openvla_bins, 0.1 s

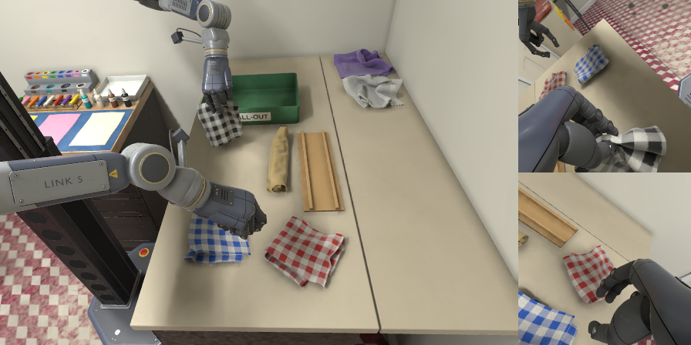R -41 104 637, 6 64 77, 100 -6 -3, 32, tips 15 23 125, 24 70 126, 6 70 125, -10 41 66, -22 40 59. L -120 -180 902, 7 65 75, 4 -76 65, 0, tips 14 -35 124, 24 -49 125, 3 -47 125, -10 -43 56, -22 -42 51. Base. Camera 641, -7 -72 -70

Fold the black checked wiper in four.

128 128 128 128 128 128 85 128 128 128 128 128 128 128 128 128 128 128 128 128 128 128 128 131 130 129 128 127 0 128 128 128 128 128 128 128 128 128 128 128 128 128 128 128 128 128 128
